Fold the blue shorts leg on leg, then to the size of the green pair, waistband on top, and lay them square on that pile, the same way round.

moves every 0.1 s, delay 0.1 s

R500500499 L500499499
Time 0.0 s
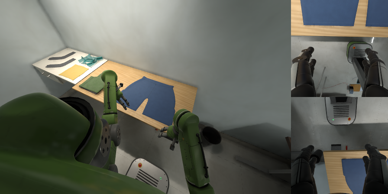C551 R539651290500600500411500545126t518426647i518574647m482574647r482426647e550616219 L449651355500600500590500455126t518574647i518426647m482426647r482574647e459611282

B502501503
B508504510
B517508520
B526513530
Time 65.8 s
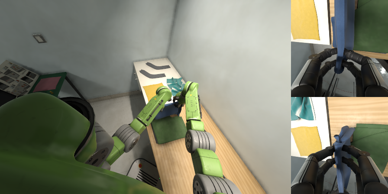C552 R566669366494597524523524406003t519490645i518509645m482509645r482491645e558613275 L523669355494597524523525406003t518511645i518492644m482489645r482510644e478618282

R503503486 L503503485
R503502487 L502502486501500500500
R503501488 L502501488
R502500489501500500500 L502500490
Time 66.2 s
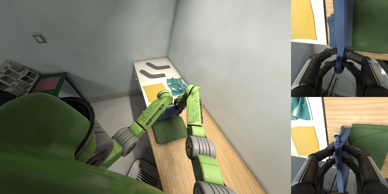C552 R568670360494597524523525406003t519490645i518509645m482509645r482491645e558617270 L524670350494597525523526406003t518511645i518492644m482489645r482510644e476619278

R502500490 L501499491
R502500492 L501500492
R501499494 L501500493501499500500
hold
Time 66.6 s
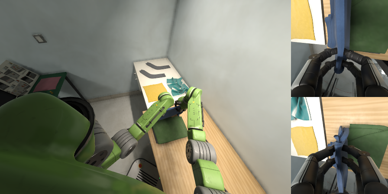C552 R569670357494597525523526406003t519490645i518509645m482509645r482491645e558619266 L525670347494597525523526406003t518511645i518492644m482489645r482510644e475620277

R500499499
hold
R500499499
hold
hold
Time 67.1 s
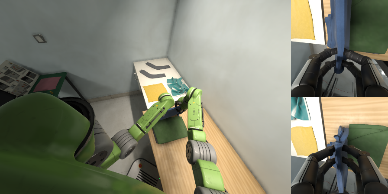C552 R569671357494597525523526406003t519490645i518509645m482509645r482491645e558619266 L525671346494597526523526406003t518511645i518492644m482489645r482510644e475620276

L499499498500500500500
hold
R501500498 L500500497
R502501495501500500500 L501501495
R503502492 L502503492500500501500
R504504489 L503504489
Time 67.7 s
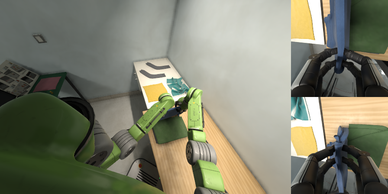C552 R569671356494597525523526406003t519490645i518509645m482509645r482491645e558619265 L525671345494597525523526406003t518511645i518492644m482489645r482510644e475620276

R505506486 L504506486
R506508483501500500500 L505507483501500500500
R506509482 L505509482
R506510482 L505510481
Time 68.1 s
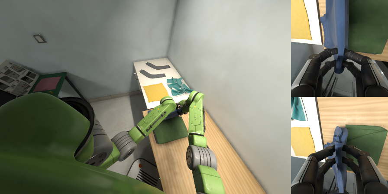C552 R571674351494596526523527406003t519490645i518509645m482509645r482491645e558623260 L527674341493596526523527406003t518511645i518492644m482489645r482510644e474621274

R506510482 L505510482
R506511482 L505511482
R506512482501500500500 L505511482501500500500
R506512482 L505511482
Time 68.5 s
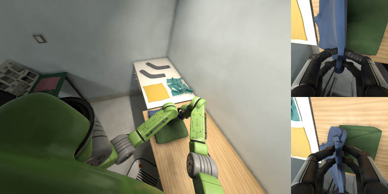C551 R573677345493596526523527407002t519490645i518509645m482509645r482491645e558626253 L529677335493596526522527406003t518511645i518492644m482489645r482510644e472622271

R505512482 L504512482
R505512483 L504513482
R505513483501500500500 L504513483501499499500
R505513484 L503513484
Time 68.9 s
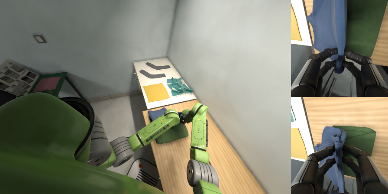C551 R575683338493596527523528407002t519490645i518509645m482509645r482491645e558629247 L532683327493596527522528407003t518511645i518492644m482489645r482510644e471623269

R504513485 L503512485
R503511487e499502494 L502511486e498507497
R502508490 L501508489500500500500
R502506492 L501506492
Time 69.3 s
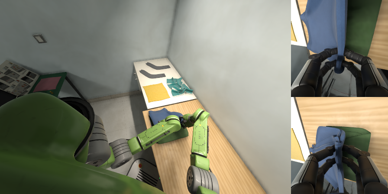C551 R577689332493596528523529407002t519490645i518509645m482509645r482491645e557632241 L533689321493596528523529407003t518511645i518492644m482489645r482510644e470625267

R502503496 L501503495
hold
hold
R500499499
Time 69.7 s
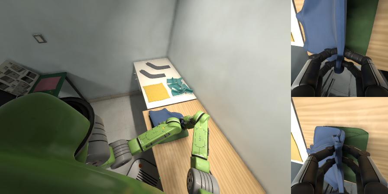C551 R577691330493596528523529407002t519490645i518509645m482509645r482491645e557632240 L534690319493596528523529407003t518511645i518492644m482489645r482510644e470626267

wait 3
R500500498501499499500 L499501497501500499500
R501502496 L499503496
R501505493 L500505493501500500500
R501506492501500500500 L500507491501500500500
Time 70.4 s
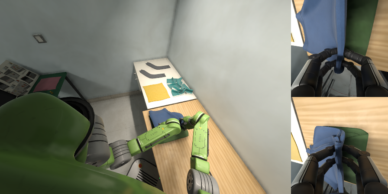C551 R577691330493596528523529407002t519490645i518509645m482509645r482491645e556632238 L534691319493596528523529407003t518511645i518492644m482489645r482510644e469626267

R501508490502500500500 L500509490501500500500
R501510489 L500510489502500500500
R501511489501500500500 L500510488
R501510489502500500500 L500510489501500500500
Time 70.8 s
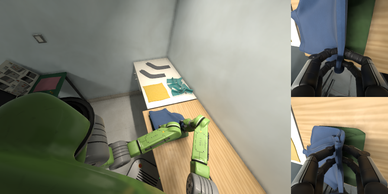C551 R578695326493595530523531408002t519490645i518509645m482509645r482491645e555634235 L534695315493595530523531408003t518511645i518492644m482489645r482510644e468627266

R501510489 L500510489501500500500
R501511489502500500500 L500510489501500500500
R501511490e498509491 L500511489502500500500e499501499
R501511489501500501500e499507495 L500511489e498503498
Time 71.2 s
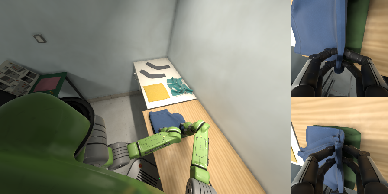C551 R578699322493595531523532408002t519490645i518509645m482509645r482491645e554636230 L534699312492595531522532408003t518511645i518492644m482489645r482510644e468628265

R501510491 L499510490501500500500
R501508492502500500500 L499508491
R500507493 L499507492501500500500
R500504495 L499505494
